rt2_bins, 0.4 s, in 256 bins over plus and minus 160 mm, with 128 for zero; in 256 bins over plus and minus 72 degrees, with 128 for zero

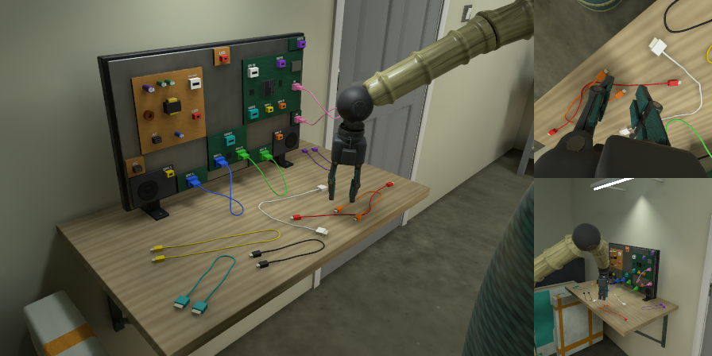R 647 -150 78, 0 5 -100, 72 70 4, 40. Camera 14 575 589, 71 -54 -45, -60 -80 1

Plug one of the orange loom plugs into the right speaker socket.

0 106 93 117 129 132 79 164
